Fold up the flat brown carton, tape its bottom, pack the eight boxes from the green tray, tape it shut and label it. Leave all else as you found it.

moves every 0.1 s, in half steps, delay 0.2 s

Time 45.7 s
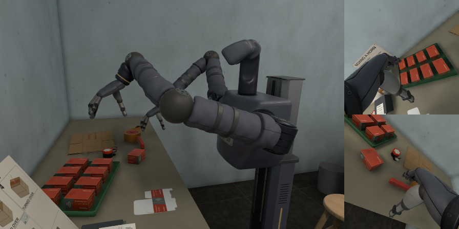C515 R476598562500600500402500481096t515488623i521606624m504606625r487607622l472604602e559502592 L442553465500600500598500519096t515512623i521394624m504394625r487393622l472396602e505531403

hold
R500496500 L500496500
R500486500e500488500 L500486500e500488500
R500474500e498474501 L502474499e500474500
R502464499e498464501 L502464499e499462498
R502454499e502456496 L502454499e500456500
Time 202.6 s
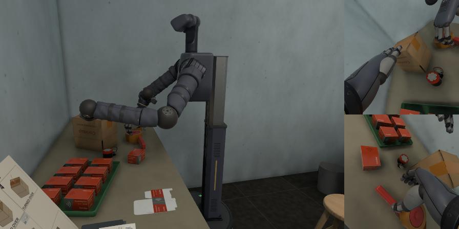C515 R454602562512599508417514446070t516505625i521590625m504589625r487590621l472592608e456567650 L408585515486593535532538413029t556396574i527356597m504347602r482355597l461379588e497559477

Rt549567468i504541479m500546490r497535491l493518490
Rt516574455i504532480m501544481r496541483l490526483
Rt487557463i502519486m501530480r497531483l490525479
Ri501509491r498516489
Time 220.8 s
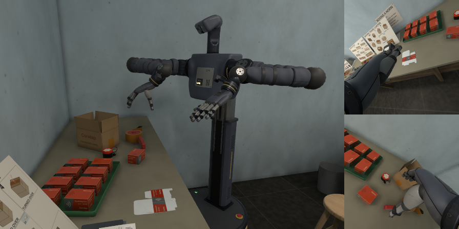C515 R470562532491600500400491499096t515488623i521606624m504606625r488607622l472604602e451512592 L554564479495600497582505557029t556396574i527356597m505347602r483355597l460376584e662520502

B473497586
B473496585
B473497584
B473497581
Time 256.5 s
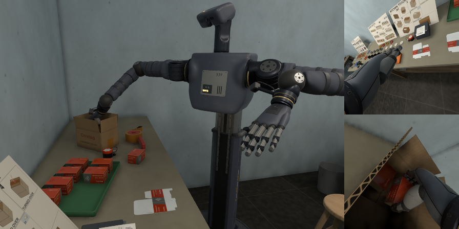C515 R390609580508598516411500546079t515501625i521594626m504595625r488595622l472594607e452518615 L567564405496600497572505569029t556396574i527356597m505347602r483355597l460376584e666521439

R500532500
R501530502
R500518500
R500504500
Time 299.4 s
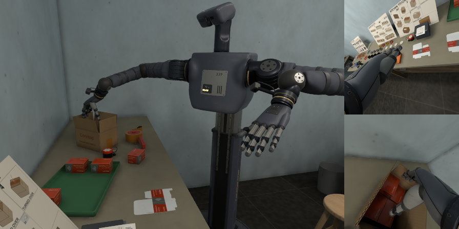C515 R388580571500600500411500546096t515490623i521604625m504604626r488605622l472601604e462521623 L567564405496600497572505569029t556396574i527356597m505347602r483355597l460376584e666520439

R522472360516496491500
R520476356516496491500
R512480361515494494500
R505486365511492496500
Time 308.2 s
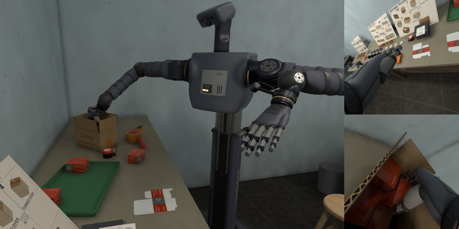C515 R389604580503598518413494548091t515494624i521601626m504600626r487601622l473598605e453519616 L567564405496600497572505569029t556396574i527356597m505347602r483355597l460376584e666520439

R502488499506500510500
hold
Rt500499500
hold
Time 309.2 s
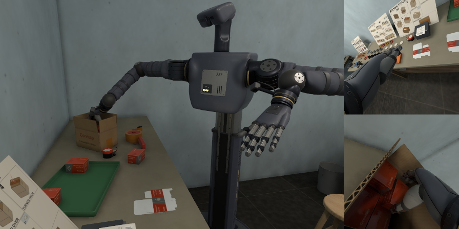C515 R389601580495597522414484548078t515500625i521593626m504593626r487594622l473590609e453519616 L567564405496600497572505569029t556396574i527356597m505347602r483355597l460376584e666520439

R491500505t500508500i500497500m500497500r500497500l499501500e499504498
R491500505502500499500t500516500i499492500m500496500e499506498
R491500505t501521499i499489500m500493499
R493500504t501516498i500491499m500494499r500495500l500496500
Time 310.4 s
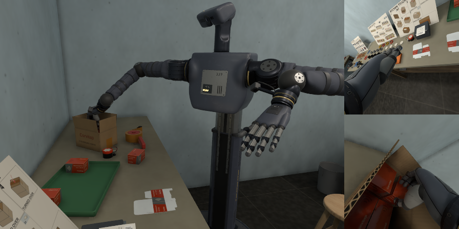C515 R386600581495597523414484548044t515518625i520577626m504576625r487574622l472575610e453519616 L567564405496600497572505569029t556396574i527356597m505347602r483355597l460376584e666520439

R521458485496500493500t500478498i500517499m500521499r500518499l501518494
R513444479491500484500i500511498r500514498l500511495
R500432472487500478500
R487422466490500483500e489506490
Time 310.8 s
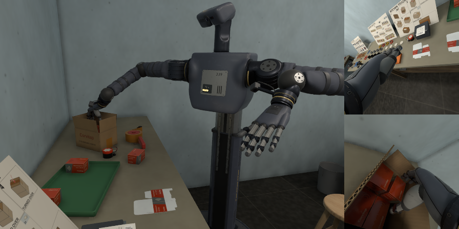C515 R390591578501598519413491548096t515491624i521602625m504603626r487600622l472601604e457519619 L567564405496600497572505569029t556396574i527356597m505347602r483355597l460376584e666520439

R482420453494500494500e481508483
R493438416485494506500
R506458380471488514500
R514470362465486516500
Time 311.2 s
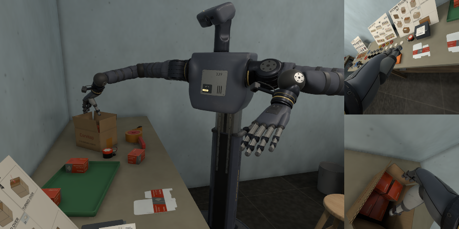C515 R387575566506599510412500547096t515490624i521603625m504604626r487604621l472603603e453521616 L567564405496600497572505569029t556396574i527356597m505347602r483355597l460376584e666520439

R515478359467486515500
R512496358472486512500
R508516359479486508500
R503534359487484505500
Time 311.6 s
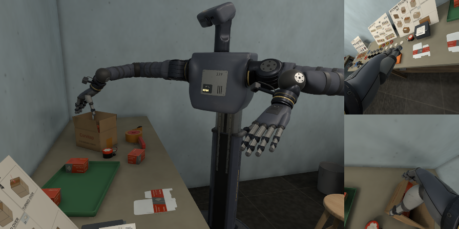C515 R390571534495599486407501537096t515490624i521603625m504604626r487604621l472603603e445519607 L567564405496600496572505569029t556396574i527356597m505347602r483355597l460376584e666520439

R502546360495484503500
R504546361498482501500e446488381 Le502500499
R503542359500482500500
R501534358500482500500
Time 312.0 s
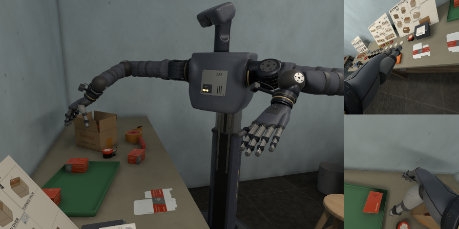C515 R391579506495598480404500527096t515490623i521603625m504604626r487604621l472603603e435517591 L567564405496600496572505569029t556396574i527356597m505347602r483355597l460376584e666520439

R502532357500480500500
R501530356498480501500e492508371
R502532357498480501500e503510366
R502538360499482503500
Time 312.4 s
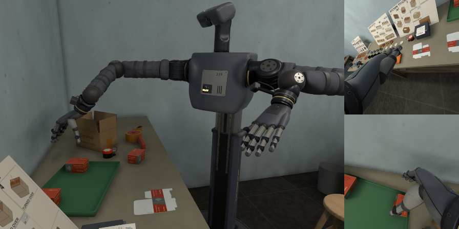C515 R391587470499598480401501510096t515490623i521603625m504604626r487604621l472603603e428517555 L567564405496600496572505569029t556396574i527356597m505347602r483355597l460376584e666520439

R500542361499484503500
R500546370500484500500
R501546379500486500500
R499530419499490503500
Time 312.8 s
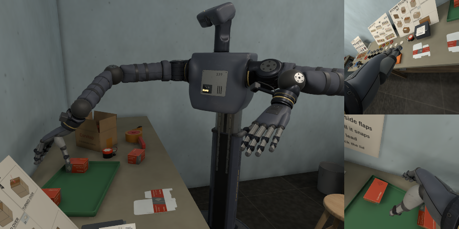C515 R392597440502598480400501497096t515490623i521603625m504604626r487604621l472603603e434524526 L567564405496600496572505569029t556396574i527356597m505347602r483355597l460376584e666520439

R498512469
hold
hold
hold
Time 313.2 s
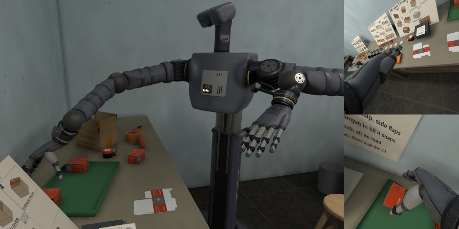C515 R392601429502598480400500492096t515490623i521603625m504604626r487604621l472603603e440529514 L567564405496600497572505569029t556396574i527356597m505347602r483355597l460376584e666520439

hold
hold
R499500498
R497500499
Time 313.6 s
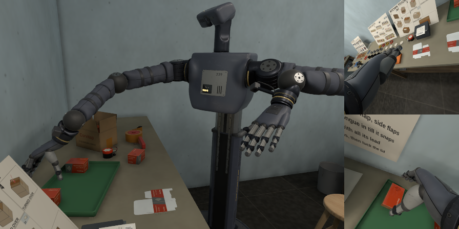C515 R392601429502598480400500493096t515490623i521603625m504604626r487604621l472603603e440529515 L567564405496600497572505569029t556396574i527356597m505347602r483355597l460376584e666520439

hold
hold
R500528500500502500500e509510492
R501554502e516524484
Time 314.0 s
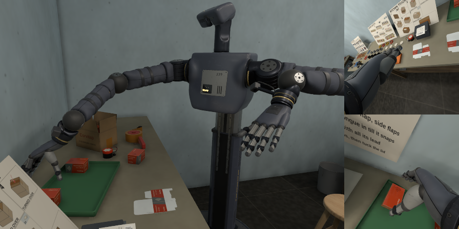C515 R392601429502598480400500493096t515490623i521603625m504604626r487604621l472603603e440529514 L567564405496600497572505569029t556396574i527356597m505347602r483355597l460376584e666520439

R501558502497502499500
R498548501
R500540500
R502532499
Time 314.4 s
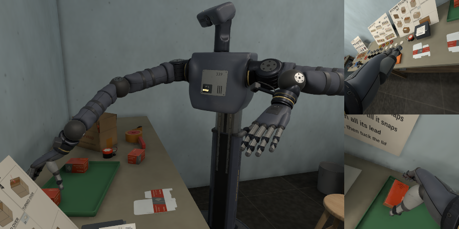C515 R391612429502598479400501494096t515490623i521603625m504604626r487604621l472603603e443535511 L567564405496600497572505569029t556396574i527356597m505347602r483355597l460376584e666520439

R500518500
hold
hold
hold
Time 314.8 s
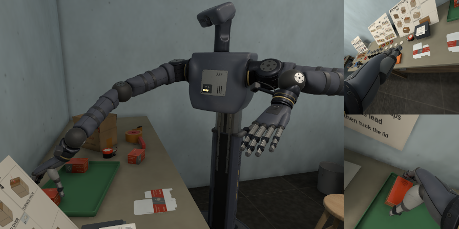C515 R392617429502598479400500494096t515490623i521603625m504604626r487604621l472603603e446538509 L567564405496600497572505569029t556396574i527356597m505347602r483355597l460376584e666520439

hold
hold
R501498502
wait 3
R500500500t500507501i500495501m500497500r500495500l500497502
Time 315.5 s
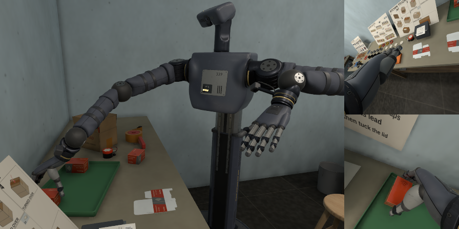C515 R392617429501598479400500494096t515490623i521603625m504604626r487604621l472603603e445538510 L567564405496600497572505569029t556396574i527356597m505347602r483355597l460376584e666520439

R500502500503500501500t500513501i500487501m500489500r500487500l501491504
Rt500507501m500489500l501491504
Rt500504500i500498499m500496500r500495500l500493503
Rt500499500i500506500m500496500r500501500
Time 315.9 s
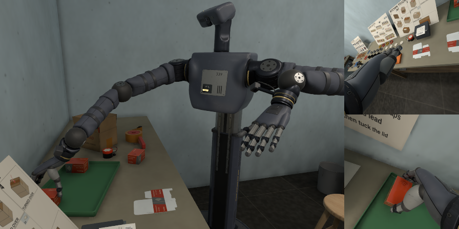C515 R392617429501598480400500494082t515498624i521594626m504595626r487594621l472595607e446538509 L567564405496600497572505569029t556396574i527356597m505347602r483355597l460376584e666520439

R500494500t500509501i500499500m500499500r500499500l500498501
R500470500t500517502i500492501m500497500r500497500
R499442503t500524501i500487501m500495500
R498428517t500521500m500494499r500496501
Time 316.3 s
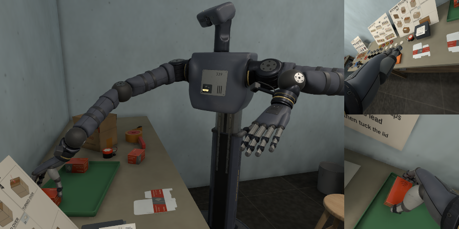C515 R392614429501598480400500494080t516499625i521594626m504594626r487594621l472592608e444537510 L567564405496600497572505569029t556396574i527356597m505347602r483355597l460376584e666520439

R499426538500504500500m500493500r500495501e457442553
R498430568500508500500t499519500
R499438598499510498500r501496500
R499448617501512497500
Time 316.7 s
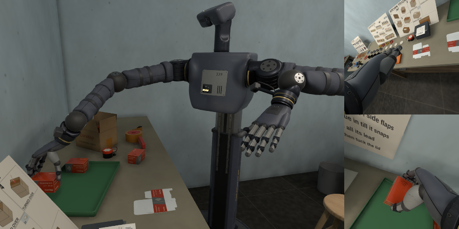C515 R391599437500598479400499497078t516501625i521594626m504594626r487594622l472592608e435525522 L567564405496600497572505569029t556396574i527356597m505347602r483355597l460376584e666520439

R498456624502514499500e469462618
R499462628502516499500e481470618
R500468630501516497500e489482620
R500472630501516497500e502486619
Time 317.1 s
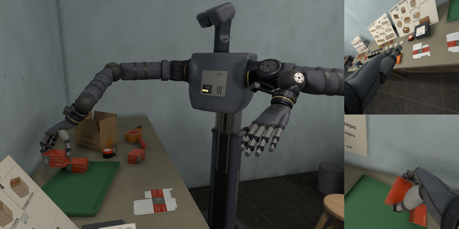C515 R391588464498598479400499508078t516501625i521594626m504594626r488594622l472592608e428517548 L567564405496600497572505569029t556396574i527356597m505347602r483355597l460376584e666520439

R499476633502518499500e510492617
R498474631502518499500e519496616
R497470629502516499500t498519500m501493499e528500616
R499464628502516499500
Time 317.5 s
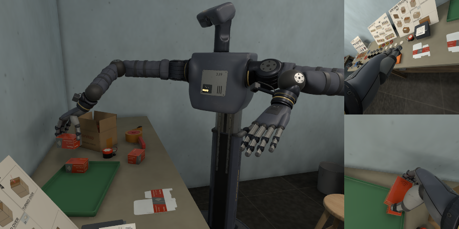C515 R391582492495598480402500521078t516501625i521594626m504594626r488594622l472592608e430515575 L567564405496600497572505569029t556396574i527356597m505347602r483355597l460376584e666520439

R499458628500516500500
R498456627500516500500
R498458627502514499500
R498468627502514499500
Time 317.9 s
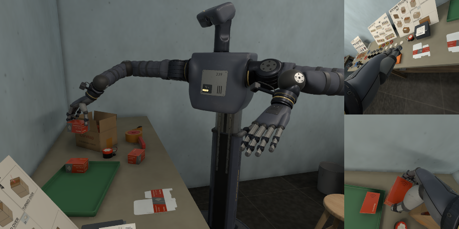C515 R390573520493598480405500533078t515501625i521593626m504594625r488594621l472592608e440517599 L567564405496600497572505569029t556396574i527356597m505347602r483355597l460376584e666520439

R499478628502514499500e576526586
R500490630502512499500e580528578
R498498631500512500500e583526567
R499502633500512500500e584522557
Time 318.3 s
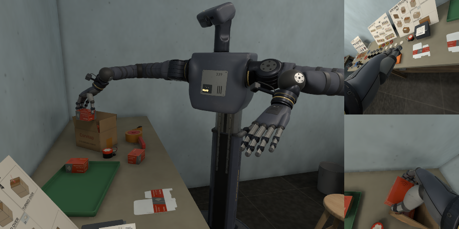C515 R390568549491598482409500542078t515501625i521593626m504594625r488594621l472592608e457523618 L567564405496600497572505569029t556396574i527356597m505347602r483355597l460376584e666521439

R498504624500512500500e579512549
R500504574e548510527
R500500523e512506505
Re500500500
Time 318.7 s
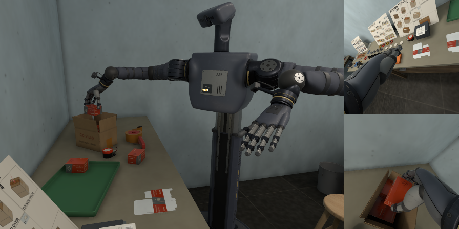C515 R390569574490598482413500549078t515501625i521593626m504594625r488594621l472592608e472526629 L567564405496600497572505569029t556396574i527356597m505347602r483355597l460376584e666520439

hold
R499504498
R498526501
R494550501
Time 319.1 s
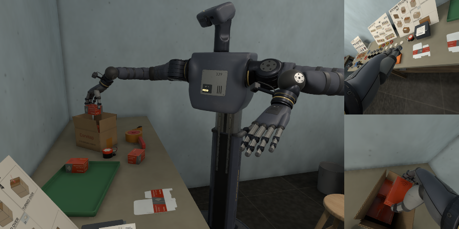C515 R389569573490598482413500549078t515501625i521593626m504594625r488594621l472592608e472526629 L567564405496600497572505569029t556396574i527356597m505347602r483355597l460376584e666520439

R495558491498500497500
R502552480496500493500
R511540468495500491500t500519500m500494500r500496500
R517530458493500488500
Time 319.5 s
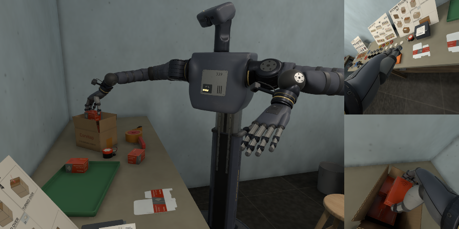C515 R389581571493598481413503549078t515501625i521593626m504594625r488594621l472592608e470526628 L567564405496600497572505569029t556396574i527356597m505347602r483355597l460376584e666520439

R519524454492500486500e475502485
R519526457493498488500e477506484
R513528471495498491500
R506528487
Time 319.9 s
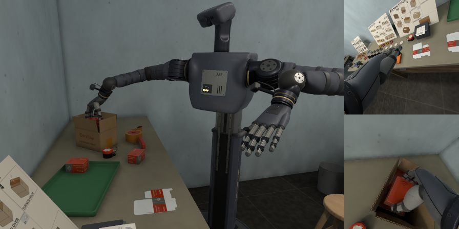C515 R393587562502597476413513548078t515501625i521593626m504594625r488594621l472592608e465526624 L567564405496600497572505569029t556396574i527356597m505347602r483355597l460376584e666520439

R502528496
R502526499
R500524500502500503500
R500524500504500507500
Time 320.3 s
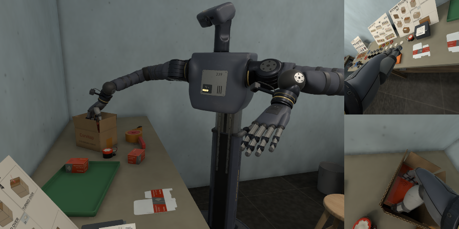C515 R394593560503597475413515547078t515501625i521593626m504594625r488594621l472592608e463526623 L567564405496600497572505569029t556396574i527356597m505347602r483355597l460376584e666520439

R502524499509500516500
R503522498513502522500
R503514498509500516500
hold
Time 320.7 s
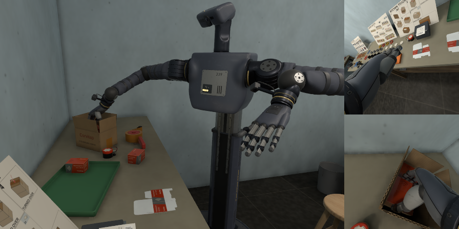C515 R394599560493598481413503548078t515501625i521593626m504594625r488594621l472592608e461525622 L567564405496600497572505569029t556396574i527356597m505347602r483355597l460376584e666520439

Rt501519500r500495501
hold
Rt501514500i500493500m500495500r500497500
Rt500505500i500498500m500498500r500499500
Rt500499500i500501500m500501500r500501500l500501500
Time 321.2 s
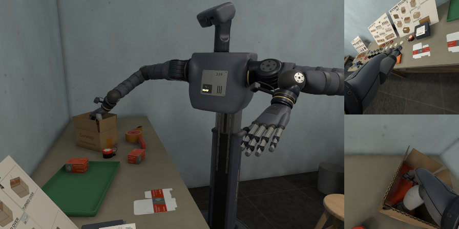C515 R394600560491598482412500548079t515500624i521593626m504594625r487594621l472592608e461525621 L567564405496600497572505569029t556396574i527356597m505347602r483355597l460376584e666520439

Rt500498500i500502500m500502500r500502500l500502499
Rt500497501i500503501m500504500r500503500l500503499
Rt500498500r500503500
Ri500499500
hold
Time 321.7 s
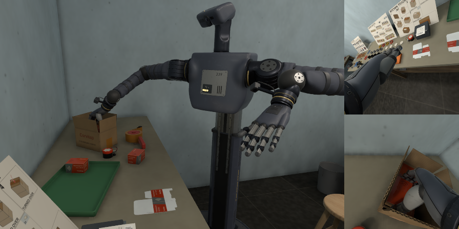C515 R394599560491598482412500548085t515497625i521598626m504597625r487597622l473593608e461525621 L567564405496600497572505569029t556396574i527356597m505347602r483355597l460376584e666520439

Rt500498500
hold
hold
hold
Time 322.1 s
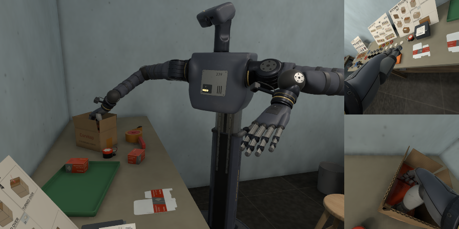C515 R394599560491598482412500548085t515497625i521596626m504598625r487598622l472595607e461525621 L567564405496600497572505569029t556396574i527356597m505347602r483355597l460376584e666520439

R498480501t500493499i500505500m500505500r500506500l500505497
R493460504t500490498i500506500m500506500r500507500l500508496e516508511
R483452510t500491497i500505499
R472450519t500493497i500503499r500501500
R468446533t500499500
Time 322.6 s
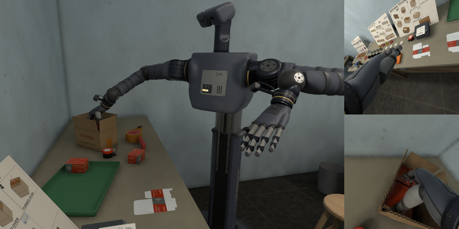C515 R393594561491598482412500548096t515491624i521601626m504603625r487604622l472599605e463526623 L567564405496600497572505569029t556396574i527356597m505347602r483355597l460376584e666520439

R474440543t500502501
R492434549
R504432539503500501500e532506519
R510448469513496495500
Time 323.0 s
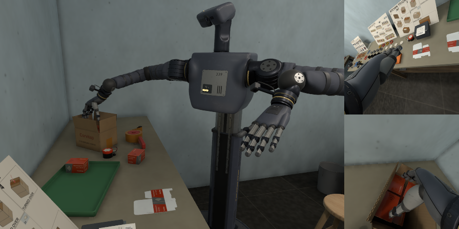C515 R387581568491598482412501548096t515488623i521603625m504604625r487604622l472602603e468525626 L567564405496600497572505569029t556396574i527356597m505347602r483355597l460376584e666520439

R507468389527492487500
R503480347535488484500
R503484343535486484500
R509488349531482486500
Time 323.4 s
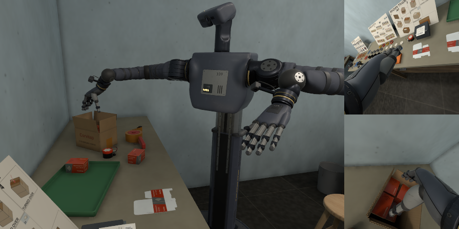C515 R389571557497600495410500544096t515489623i521603625m504604625r487604622l472602603e452520614 L567563405496600496572506569029t556396574i527356597m505347602r483355597l460376584e666520439

R513498356524476490500
R513538372513472495500
R511578387503472498500e465500405
R508598395500474500500e472508412
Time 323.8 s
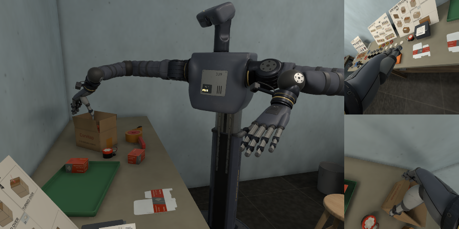C515 R391570525505599516404500530096t515489623i521603625m504604625r487604622l472602603e433515585 L567564405496600497572505569029t556396574i527356597m505347602r483355597l460376584e666520439

R509602397498474501500e478512406
R511600396498476501500
R511590401498478501500
R508556438
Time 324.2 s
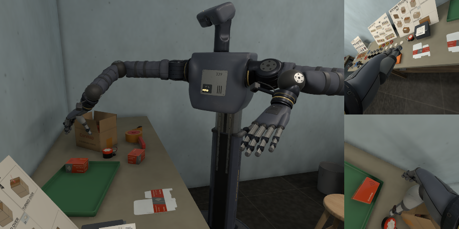C515 R393589505503598519401500512096t515489623i521603625m504604625r487604622l472602603e429517569 L567564405496600496572505569029t556396574i527356597m505347602r483355597l460376584e666520439

hold
hold
R499498505
R498500501498498501500
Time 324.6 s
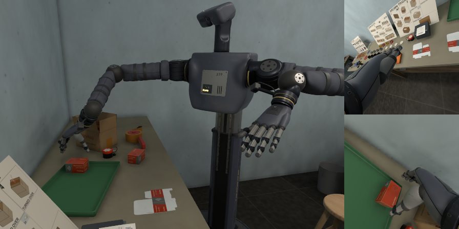C515 R394601490501598519400500503096t515489623i521603625m504604625r487604622l472602603e428522555 L567564404496600497572505569029t556396574i527356597m505347602r483355597l460376584e666520439

hold
R500516500
R498542501499500498500
R497556502
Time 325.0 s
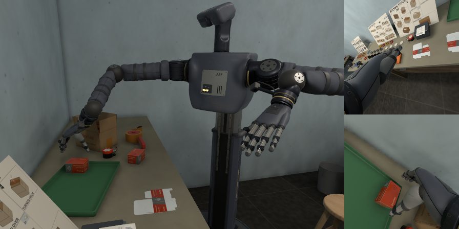C515 R394602491500598518400500502096t515489623i521603625m504604625r487604622l472602603e428522556 L567564405496600497572505569029t556396574i527356597m505347602r483355597l460376584e666520439

R498554501498500501500
R500546500498500501500
R500538500
R500524500
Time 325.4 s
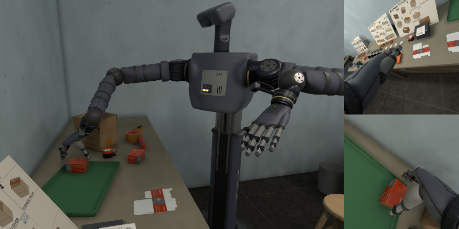C515 R394613491501599517400500502096t515489623i521603625m504604625r487604622l472602603e428527553 L567564405496600497572505569029t556396574i527356597m505347602r483355597l460376584e666520439

R500510500
R500502500
hold
hold
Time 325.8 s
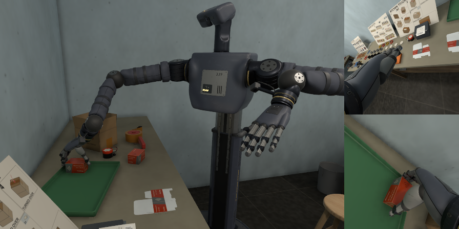C515 R394617491501599517400500502096t515489623i521603625m504604625r487604622l472602603e429529552 L567564405496600497572505569029t556396574i527356597m505347602r483355597l460376584e666520439

hold
Rt500507501i500494501m500496500r500496500l500497502
R499500503500502500500t500514501i500487501m500488500r500488500l500491505
Ri500489500m500488500r500488500l500491504
Rt500504500i500498499m500495500r500495500l500496502
Rt500504501i500501500m500501500l500499501
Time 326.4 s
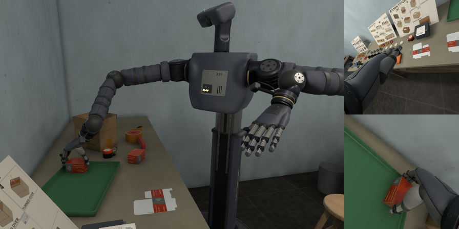C515 R394617491501599517400500503082t515498624i521595626m504596625r487596622l472596607e429529552 L567564405496600497572505569029t556396574i527356597m505347602r483355597l460376584e666520439

R501494502t500513501i500497501m500499500e498488497
R501468502t500521501i500491501m500496500r500499500e497482506
R500438500t500521500i500488501m500494500r501497500e496472516
R500420512500502500500t500521500i500488501m500492500l500499500e496466528
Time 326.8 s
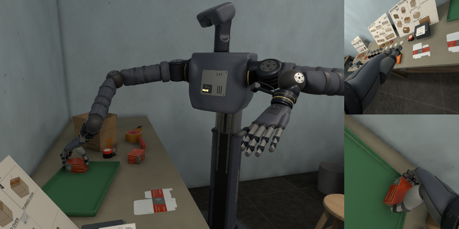C515 R394617491501599517400500503081t516500625i521595625m504595625r487595622l472592608e428528552 L567564405496600497572505569029t556396574i527356597m505347602r483355597l460376584e666520439

R497414527500506500500
R496410556500512500500i499488501r500496500
R492406581502516499500
R490404594502520499500
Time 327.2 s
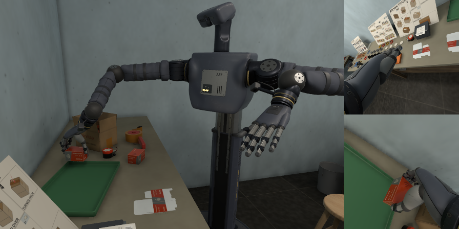C515 R393601494501599517400500505078t516501625i521594626m504595625r488595621l472591608e428521559 L567564405496600497572505569029t556396574i527356597m505347602r483355597l460376584e666520439

R490404598502522499500
R490406598502526499500
R491414603500528500500
R489446615500526500500
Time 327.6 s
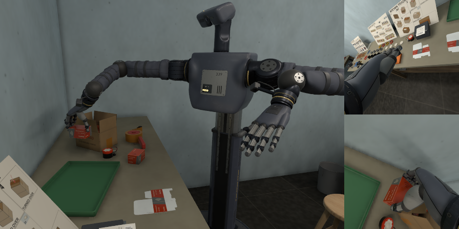C515 R392580513503599517402500519078t516501625i521594626m504594625r487594621l472591608e431516579 L567564405496600497572505569029t556396574i527356597m505347602r483355597l460376584e666520439

R488478630502524499500t498520500
R485496636502520499500
R485502636502514499500e561520585
R486504635502512499500e565526580
